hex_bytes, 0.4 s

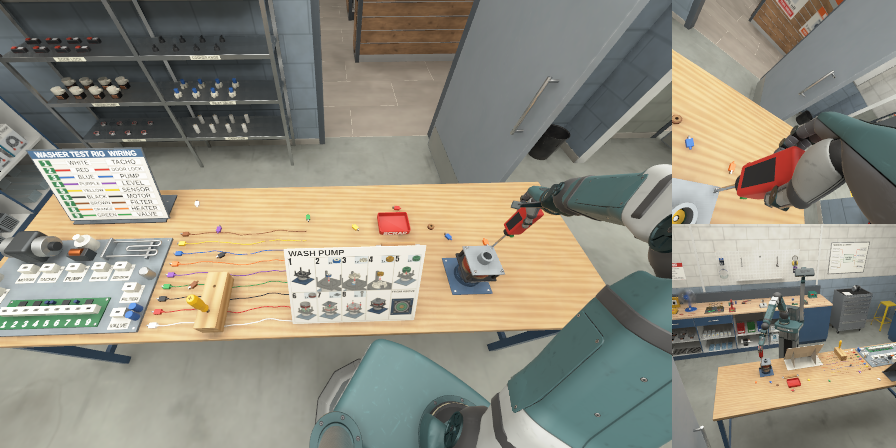R 542 587 426, 14 99 -4, 40 -2 92, 38, tips 8 20 126, 24 69 124, 5 77 125. Base. Head 35 56. Camera 915, 0 83 56, 100 0 0

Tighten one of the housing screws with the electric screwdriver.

8027FA80F800800800C14800800800800800800800800800800800800800800
